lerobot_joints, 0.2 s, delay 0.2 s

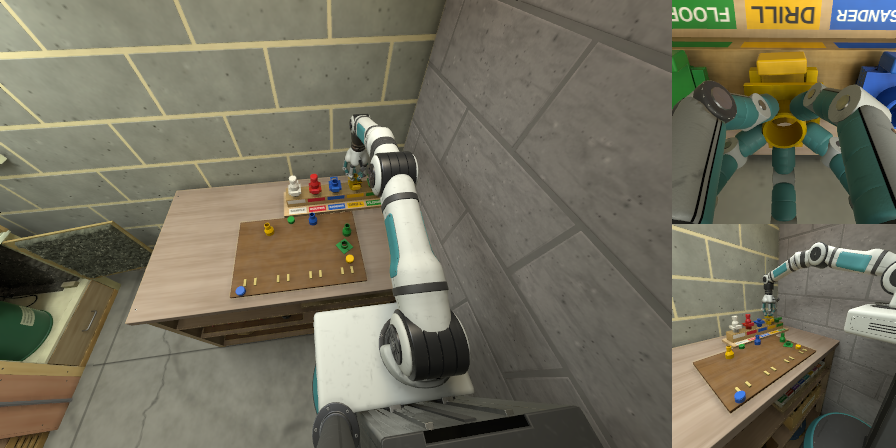R joints 1 66 44 1 71 -39, 791 -7 157, -1 1 -100, 79 61 -1, 25, tips 0 -20 146, 19 -6 146, 12 16 146, -12 17 146, -19 -6 145. Torso joints 760. Base. Head -7 54. Camera 16 178 876, 58 -7 -81, -12 -99 0
{"j1.pos": 0.8, "j2.pos": 66.2, "j3.pos": 44.0, "j4.pos": 0.6, "j5.pos": 70.5, "j6.pos": -38.6, "grip.pos": 16, "thumb_x.pos": 0.0, "thumb_y.pos": -19.9, "thumb_z.pos": 145.7, "index_x.pos": 19.3, "index_y.pos": -5.7, "index_z.pos": 146.2, "middle_x.pos": 12.0, "middle_y.pos": 16.4, "middle_z.pos": 146.4, "ring_x.pos": -12.5, "ring_y.pos": 16.8, "ring_z.pos": 145.8, "little_x.pos": -19.1, "little_y.pos": -6.2, "little_z.pos": 145.2, "t1.pos": 760.0, "forward.pos": 0.0, "left.pos": 0.0, "turn_left.pos": 0.0, "pan.pos": -6.9, "tilt.pos": 54.3}

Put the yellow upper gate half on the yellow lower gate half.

{"j1.pos": 0.8, "j2.pos": 67.8, "j3.pos": 43.8, "j4.pos": 0.6, "j5.pos": 69.2, "j6.pos": -38.4, "grip.pos": 6, "thumb_x.pos": 0.0, "thumb_y.pos": 5.2, "thumb_z.pos": 129.4, "index_x.pos": -15.6, "index_y.pos": 3.6, "index_z.pos": 119.3, "middle_x.pos": -9.9, "middle_y.pos": -12.7, "middle_z.pos": 119.4, "ring_x.pos": 9.3, "ring_y.pos": -11.4, "ring_z.pos": 120.8, "little_x.pos": 12.0, "little_y.pos": 5.4, "little_z.pos": 121.2, "t1.pos": 760.0, "forward.pos": 0.0, "left.pos": 0.0, "turn_left.pos": 0.0, "pan.pos": -6.9, "tilt.pos": 54.3}
